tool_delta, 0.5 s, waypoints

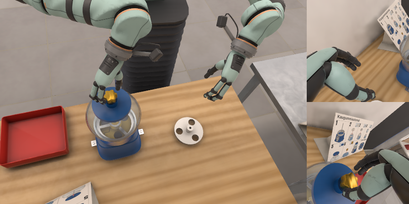R -76 487 302, 0 100 0, -66 0 -75, 42, tips 13 12 105, 18 67 106, 4 66 105. L 192 483 340, -43 90 4, 9 0 100, 55, tips 13 -6 105, 18 -73 105, 3 -73 105. Camera 825, 7 86 50, 100 -8 0

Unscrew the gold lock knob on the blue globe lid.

R499500515500500500475t500502500i500489500m500490500 L500500500500500500501t500500500i500500500m500500500
